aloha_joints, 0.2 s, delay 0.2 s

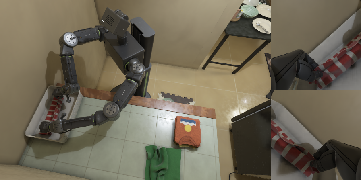R joints 115 -7 -128 80 76 -81 123, 597 5 937, 22 -16 -96, 78 -57 27, 0, tips 14 32 104, 18 43 106, 2 43 104, -10 38 102, -23 40 92. L joints 87 33 -88 56 108 -39 -26, 727 168 937, 21 -18 -96, -74 61 -28, 0, tips 15 -30 105, 18 -42 105, 4 -40 105, -11 -38 102, -23 -40 92. Torso joints 644. Base. Camera 406 658 1909, -27 -38 -89, -83 55 2
[1.513, 0.581, -1.531, 0.986, 1.889, -0.675, -0.460, 0.00, 0.015, -0.030, 0.105, 0.018, -0.042, 0.105, 0.004, -0.040, 0.105, -0.011, -0.038, 0.102, -0.023, -0.040, 0.092, 2.015, -0.116, -2.239, 1.403, 1.319, -1.415, 2.143, 0.00, 0.014, 0.032, 0.104, 0.018, 0.043, 0.106, 0.002, 0.043, 0.104, -0.010, 0.038, 0.102, -0.023, 0.040, 0.092, 0.644, 0.000, 0.000, 0.000]

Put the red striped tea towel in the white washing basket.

[1.509, 0.607, -1.543, 1.019, 1.876, -0.678, -0.445, 0.00, 0.018, -0.068, 0.083, 0.015, -0.020, 0.093, 0.004, -0.031, 0.100, -0.011, -0.038, 0.102, -0.023, -0.040, 0.092, 2.004, -0.125, -2.231, 1.410, 1.325, -1.416, 2.164, 0.00, 0.018, 0.068, 0.083, 0.016, 0.021, 0.094, 0.004, 0.035, 0.100, -0.010, 0.039, 0.102, -0.023, 0.040, 0.092, 0.644, 0.000, 0.000, 0.000]
